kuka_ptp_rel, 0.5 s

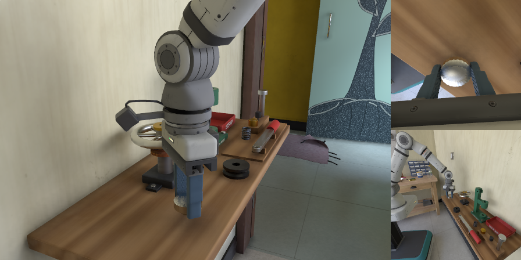R joints -8 29 109 1 43 119, 558 70 38, 0 1 -100, 93 -37 -1, 43. Torso joints 426. Camera 214 382 314, 68 -66 -32, -69 -72 0

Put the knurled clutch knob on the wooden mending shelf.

PTP_REL {A1 -0.03, A2 1.89, A3 0.53, A4 0.03, A5 -2.41, A6 -0.01}
GRIP(33.5)
